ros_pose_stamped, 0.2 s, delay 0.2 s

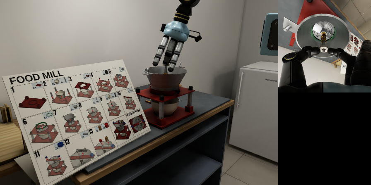R 512 -100 251, 26 11 -96, -29 96 3, 20, tips 0 -25 158, 30 119 162, 0 18 160, -30 121 160. Base. Camera 175 722 393, 47 -83 -29, -87 -50 0
pose: {position: {x: 0.5123, y: -0.0996, z: 0.2510}, orientation: {x: -0.143, y: 0.979, z: 0.037, w: 0.140}}
gripper: {position: 0.0202}
thumb: {thumb_x: 0.0000, thumb_y: -0.0251, thumb_z: 0.1580}
index: {index_x: 0.0303, index_y: 0.1189, index_z: 0.1622}
middle: {middle_x: 0.0000, middle_y: 0.0184, middle_z: 0.1595}
ring: {ring_x: -0.0303, ring_y: 0.1213, ring_z: 0.1599}
base: {forward: 0.0000, left: 0.0000, turn_left: 0.000}

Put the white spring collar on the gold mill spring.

pose: {position: {x: 0.5122, y: -0.0999, z: 0.2415}, orientation: {x: -0.143, y: 0.979, z: 0.036, w: 0.140}}
gripper: {position: 0.0053}
thumb: {thumb_x: 0.0000, thumb_y: -0.0231, thumb_z: 0.1567}
index: {index_x: 0.0303, index_y: 0.1191, index_z: 0.1621}
middle: {middle_x: 0.0000, middle_y: 0.0144, middle_z: 0.1578}
ring: {ring_x: -0.0303, ring_y: 0.1215, ring_z: 0.1595}
